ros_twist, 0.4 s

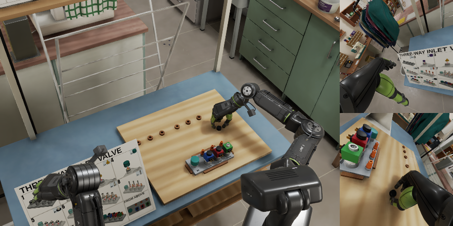R 334 -574 37, 3 2 -100, 83 55 3, 16, tips 15 25 124, 15 68 125, 6 44 74, -10 41 66, -21 39 59. L 567 163 371, 0 0 -100, -100 0 0, 96, tips 15 12 123, 21 -106 124, 4 -106 125, -13 -107 122, -28 -104 102. Base. Camera 112 527 1287, 26 -63 -73, -91 -42 3

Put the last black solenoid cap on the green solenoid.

right_twist: {linear: {x: 0.001, y: 0.000, z: -0.009}, angular: {x: 0.00, y: 0.00, z: 0.00}}
right_gripper: {position: 0.008}
right_thumb: {thumb_x: 0.000, thumb_y: 0.004, thumb_z: 0.003}
right_index: {index_x: 0.001, index_y: -0.013, index_z: 0.000}
right_middle: {middle_x: 0.000, middle_y: 0.000, middle_z: 0.000}
right_ring: {ring_x: 0.000, ring_y: 0.000, ring_z: 0.000}
right_little: {little_x: 0.000, little_y: 0.000, little_z: 0.000}
left_twist: {linear: {x: 0.000, y: 0.000, z: 0.000}, angular: {x: 0.00, y: 0.00, z: 0.00}}
left_gripper: {position: 0.096}
left_thumb: {thumb_x: 0.000, thumb_y: 0.000, thumb_z: 0.000}
left_index: {index_x: 0.000, index_y: 0.000, index_z: 0.000}
left_middle: {middle_x: 0.000, middle_y: 0.000, middle_z: 0.000}
left_ring: {ring_x: 0.000, ring_y: 0.000, ring_z: 0.000}
left_little: {little_x: 0.000, little_y: 0.000, little_z: 0.000}
cmd_vel: {linear: {x: 0.000, y: 0.000}, angular: {z: 0.000}}
